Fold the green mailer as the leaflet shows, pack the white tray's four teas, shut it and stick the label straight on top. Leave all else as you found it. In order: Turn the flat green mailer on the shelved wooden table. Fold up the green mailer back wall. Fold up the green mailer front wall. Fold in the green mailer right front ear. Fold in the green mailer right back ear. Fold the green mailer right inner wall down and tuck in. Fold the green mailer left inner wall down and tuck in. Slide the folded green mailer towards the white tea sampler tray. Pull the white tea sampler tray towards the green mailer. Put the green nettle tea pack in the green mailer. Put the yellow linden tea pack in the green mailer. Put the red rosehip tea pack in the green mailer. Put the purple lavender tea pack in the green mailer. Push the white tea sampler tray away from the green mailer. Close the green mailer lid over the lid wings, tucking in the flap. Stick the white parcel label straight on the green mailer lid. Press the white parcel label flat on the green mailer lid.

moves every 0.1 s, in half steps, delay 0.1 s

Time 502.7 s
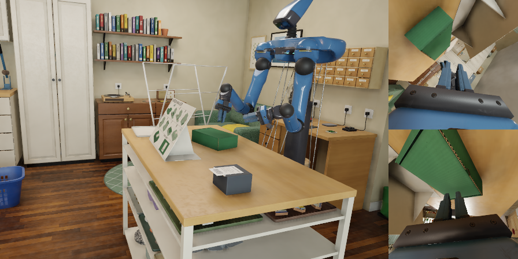C513 R546591687485581444594528516014e601583772 L575579652414530540455418465016e663593692

B498516499
B497519498
B497522498
B497525498
B496528498
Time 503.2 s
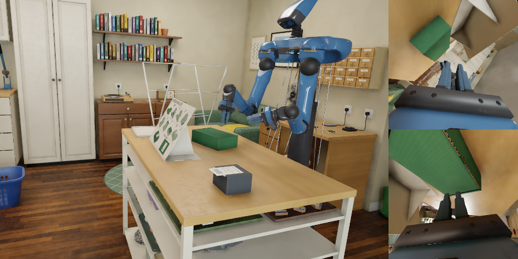C513 R551591677485581444595528516014e607583761 L580579642414530541455418465016e668593681

B496531498
B496534498
B495537497
B495539497
B495542497
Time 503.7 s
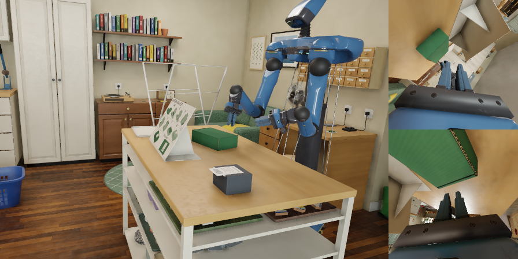C513 R560591661484581444595528515014e616583745 L588579626414530542454418466016e677593664

B494544496
B494546496
B494548496
B493550496
B493552496
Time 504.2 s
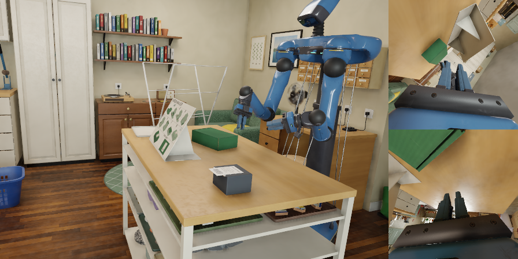C513 R571591640484581444595528513014e629583723 L599579604415530543454418466016e688593641

B493554496
B493555496
B493555496
B493556496
B493557495
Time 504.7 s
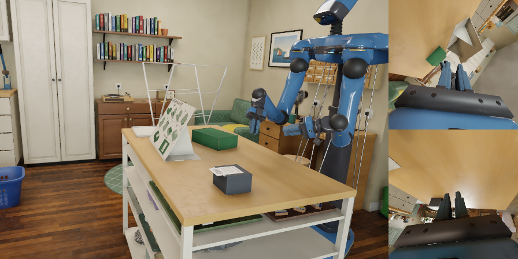C513 R584591614483581444595528512014e643583696 L612579578416530544453418467016e701593613

B493557495
B493557496
B492557496
B492557495
B493557495
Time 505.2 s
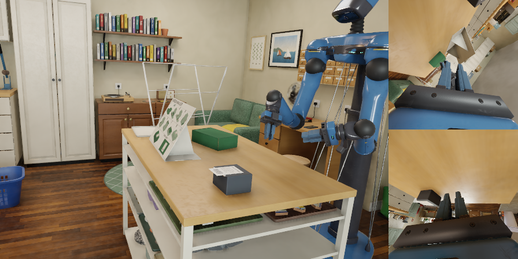C513 R598591587482581445595528510014e658583668 L624579551416530546453418468016e714593584

B493556496
B493555496
B493554496
B493552496
B493551496
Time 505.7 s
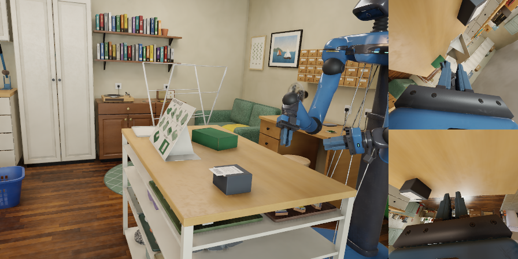C513 R610591561481581445595528509014e671583642 L635579524417530547452418469016e726593557

B494550496
B494548496
B494546496
B494544497
B495541497
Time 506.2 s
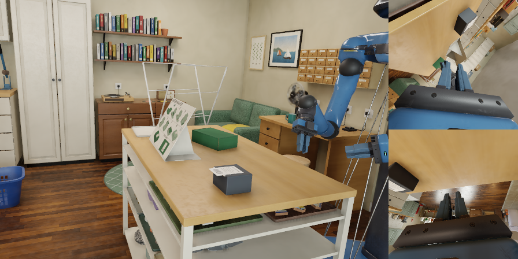C513 R620591539480581446596529507014e683583618 L645579501418530548452418469016e736593532

B495538497
B495536497
B496533498
B496530498
B496527498
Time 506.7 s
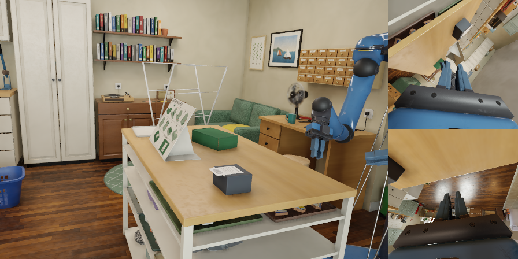C513 R627591522479581446596529506014e691583601 L652579484418530549452418470016e744593515

B497525498
B498521498
B498518498
B498514499
B498511499
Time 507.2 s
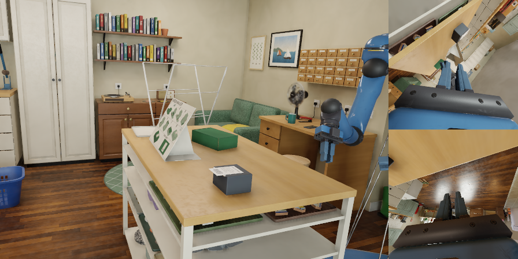C513 R631591513479581446596529506014e695583592 L655579475419530550451418470016e747593506

B499507500
B500504500
B500503498
B500507493
B500515486
